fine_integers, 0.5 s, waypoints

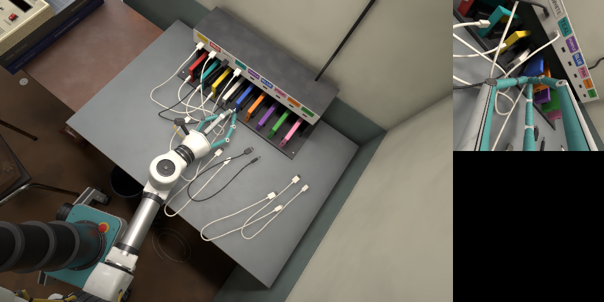R 567 -413 49, 90 -35 -25, -22 -87 43, 0, tips 0 -7 198, 2 1 197, -6 6 199. Base. Camera 180 -464 841, 32 3 -95, 33 -94 8
56664,-41272,4882,21529,1001,15230,0,0,-720,19844,205,142,19720,-584,585,19941,0,0,0

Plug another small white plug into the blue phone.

56821,-41105,4903,21391,1237,15037,1299,0,840,19266,-1273,-739,19030,1388,-822,18947,-6,37,0
